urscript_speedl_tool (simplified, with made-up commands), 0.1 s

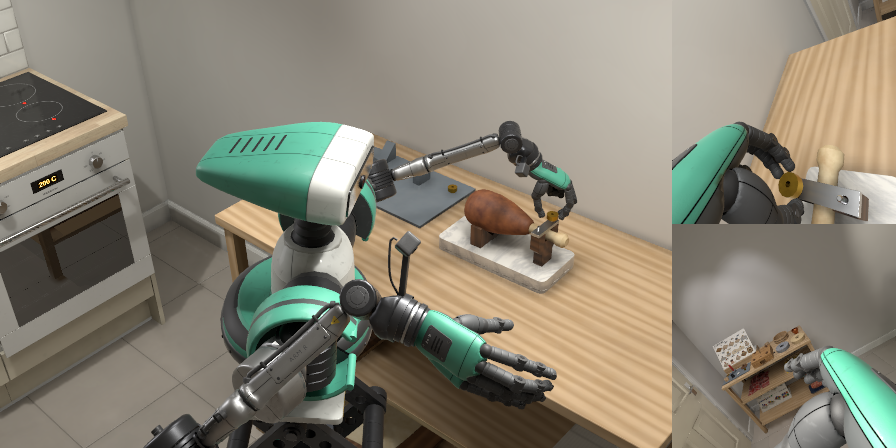R 197 790 856, 90 37 22, 27 -8 -96, 96, tips 15 -12 123, 21 106 124, 4 106 125, -13 107 122, -28 104 102. L 435 1166 1727, 0 100 1, -100 0 8, 29, tips 15 -24 124, 24 -68 125, 6 -69 125, -9 -40 61, -21 -39 55. Base. Camera 1325, -3 56 83, 100 6 0

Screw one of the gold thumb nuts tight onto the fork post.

right: speedl(in_tool([0.000, 0.000, 0.000, 0.00, 0.00, 0.00]), a=5)
right: rq_move(0)
right: set_thumb([0.000, 0.000, 0.000])
right: set_index([0.000, 0.000, 0.000])
right: set_middle([0.000, 0.000, 0.000])
right: set_ring([0.000, 0.000, 0.000])
right: set_little([0.000, 0.000, 0.000])
left: speedl(in_tool([-0.004, 0.003, 0.002, 0.00, -0.01, -1.77]), a=5)
left: rq_move(177)
left: set_thumb([0.000, 0.000, 0.000])
left: set_index([0.000, 0.000, 0.000])
left: set_middle([0.000, 0.000, 0.000])
left: set_ring([0.000, 0.000, 0.000])
left: set_little([0.000, 0.000, 0.000])
set_base([0.000, 0.000, 0.00])
